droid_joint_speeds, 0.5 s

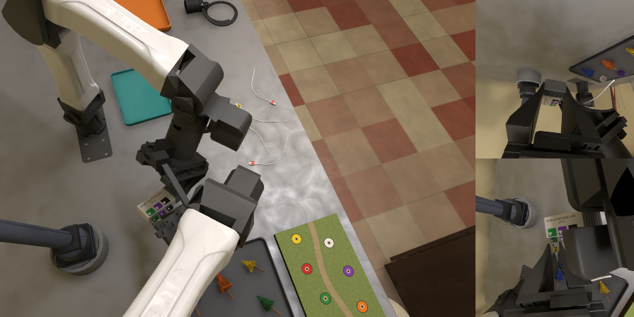R joints 44 1 109 77 63 108, 171 -32 135, -39 26 -89, 86 45 -25, 17. L joints 44 8 102 76 49 -112, 218 33 112, -51 -42 -75, 48 -86 15, 36. Camera 209 -220 733, 20 40 -89, 94 -33 7

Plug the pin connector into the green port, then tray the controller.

[-0.03, 0.00, 0.00, 0.03, 0.00, -0.05, 0.77, 0.00, 0.00, 0.00, 0.00, 0.00, 0.00, 0.66]
